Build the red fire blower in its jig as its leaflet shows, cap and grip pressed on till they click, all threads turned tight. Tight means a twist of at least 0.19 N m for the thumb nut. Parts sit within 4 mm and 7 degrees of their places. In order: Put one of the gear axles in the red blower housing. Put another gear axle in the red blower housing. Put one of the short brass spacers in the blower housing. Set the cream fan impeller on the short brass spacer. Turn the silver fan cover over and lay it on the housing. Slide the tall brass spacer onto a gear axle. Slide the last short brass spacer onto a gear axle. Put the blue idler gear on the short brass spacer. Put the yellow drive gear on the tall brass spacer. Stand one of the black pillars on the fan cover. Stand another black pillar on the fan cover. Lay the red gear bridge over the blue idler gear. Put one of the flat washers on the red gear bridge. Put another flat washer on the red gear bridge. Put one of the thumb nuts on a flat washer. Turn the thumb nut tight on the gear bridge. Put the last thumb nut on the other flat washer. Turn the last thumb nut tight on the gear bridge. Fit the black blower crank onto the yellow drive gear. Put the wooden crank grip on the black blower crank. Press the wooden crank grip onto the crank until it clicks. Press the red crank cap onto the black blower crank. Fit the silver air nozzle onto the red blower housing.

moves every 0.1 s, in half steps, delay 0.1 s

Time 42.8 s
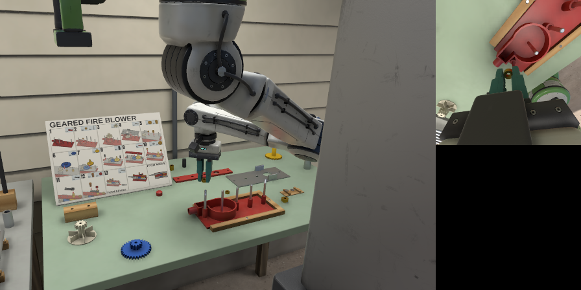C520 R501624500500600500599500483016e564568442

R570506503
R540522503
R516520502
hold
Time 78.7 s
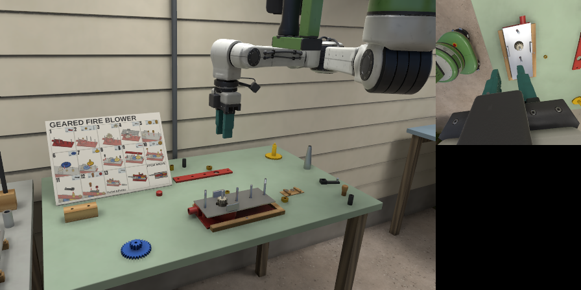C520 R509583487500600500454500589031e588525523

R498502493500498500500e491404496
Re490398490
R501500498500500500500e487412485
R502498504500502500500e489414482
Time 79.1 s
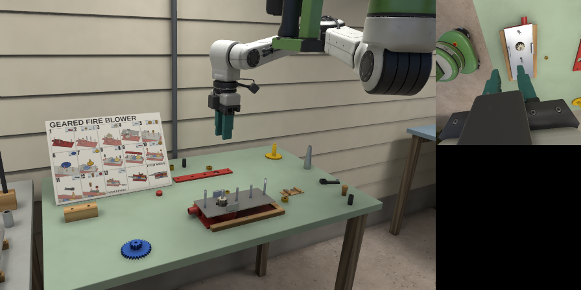C520 R509583486501600500454500589031e585505521

R504496505500504500500e490422480
R502496507500504500500e490436480
R502496507500504500500e495452484
R501496506e500470490
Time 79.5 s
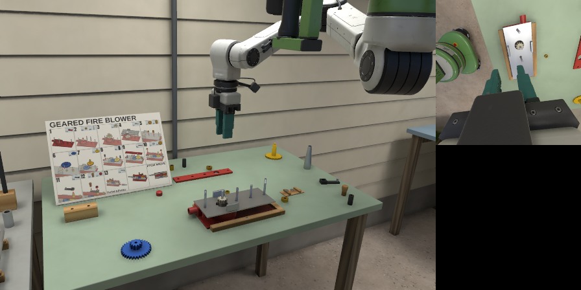C520 R510583488501600500456500590031e583492517

hold
hold
hold
hold
B503500500
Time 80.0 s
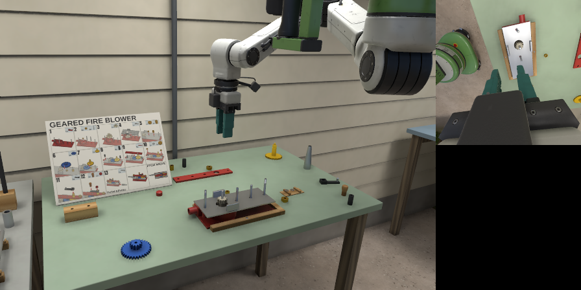C520 R510582488500600500456500590031e583490516

B507499500
B511499500
B514499500
B517498500
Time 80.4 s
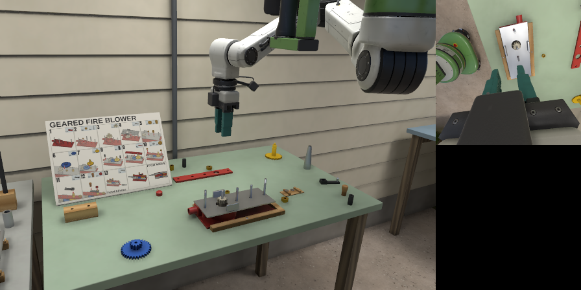C520 R508582493500600500456500590031e582490520

B520498500
B524498500
B527497501
B529497501
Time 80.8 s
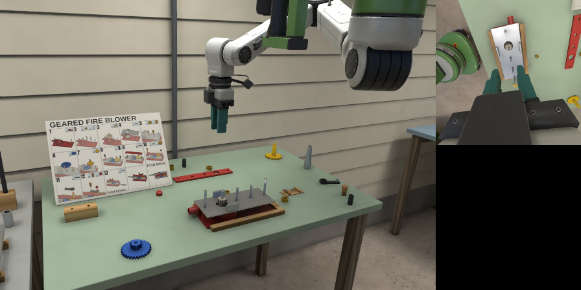C520 R504582501500600500456500590031e578490530

B531497500
B534497500
B536496500
B537496500
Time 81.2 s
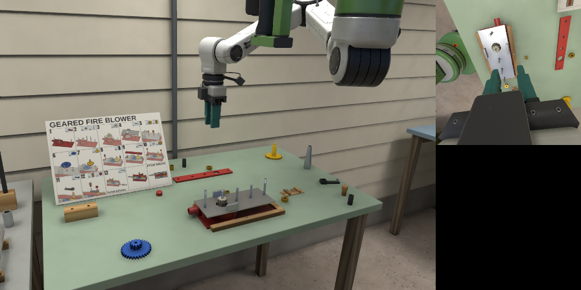C520 R498582517501600500456500590031e573490544

B538496501
B539496501
B539496500
B539496500
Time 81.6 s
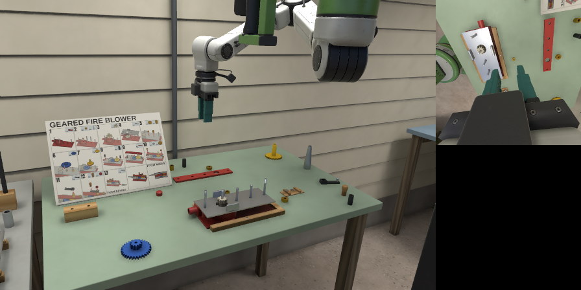C520 R493582531500600500456500590031e566490560

B540496501
B539496501
B538497500
B537497500
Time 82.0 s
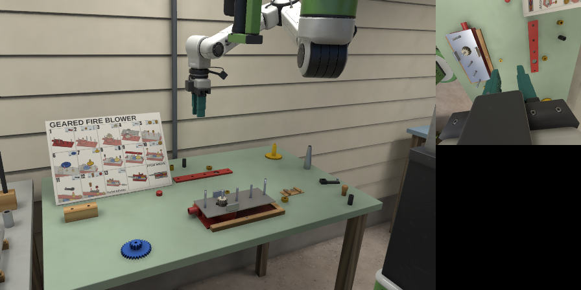C520 R486582547500600500456500590031e560490575

B535496500
B533496500
B531497500
B529498501
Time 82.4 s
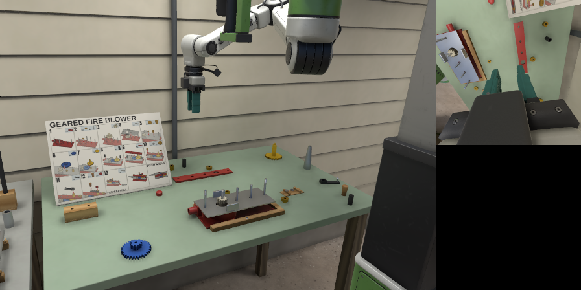C520 R481582560501600500456500590031e554490589

B526498501
B523497500
B520498500
B517498500
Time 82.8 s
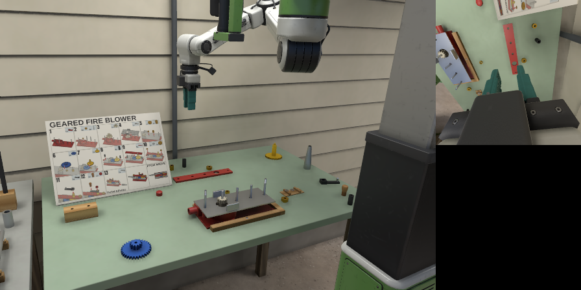C520 R476582571500600500456500590031e550490599

B513499500
B510499500
B506499500
hold
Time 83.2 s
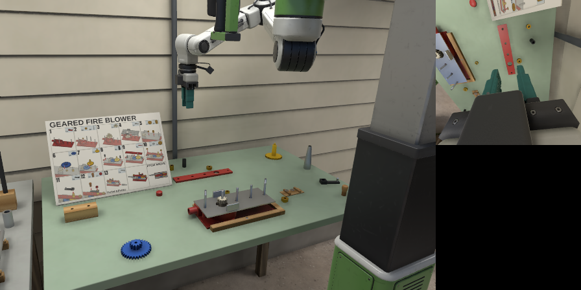C520 R475582574501600500456500590031e549490603

hold
hold
hold
R492510517e500530510
